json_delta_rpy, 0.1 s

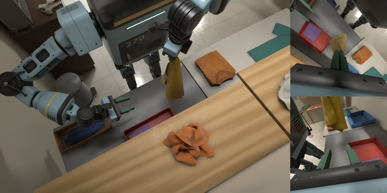R 302 -204 254, 1 91 -42, 100 -1 1, 45. L 301 12 470, -8 -4 -100, -50 87 0, 2. Base. Camera 610 -234 1045, -35 13 -93, 47 88 -6

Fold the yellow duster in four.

{"left": {"grip": 0.03}}
